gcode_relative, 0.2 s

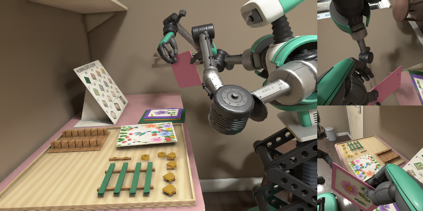R 506 -160 274, -42 28 -86, 66 75 -7, 0, tips 16 40 124, 21 52 126, 3 50 125, -12 47 121, -28 49 110. L 407 -70 269, 56 -66 -50, 77 64 1, 31, tips 15 -24 124, 21 -70 125, 5 -70 125, -13 -70 121, -28 -73 110. Base. Camera 385 1025 385, 17 -95 -26, -99 -16 -7

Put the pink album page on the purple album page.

T1 G91 G1 X2.6 Y-6.1 Z-3.8 A0.8 B4.3 C-5.9 S0.4
T2 G91 G1 X-3.9 Y14.9 Z15.3 A-0.3 B3.2 C3.5 S31.0
T2 M100 (middle) -1.0 0.1 0.0
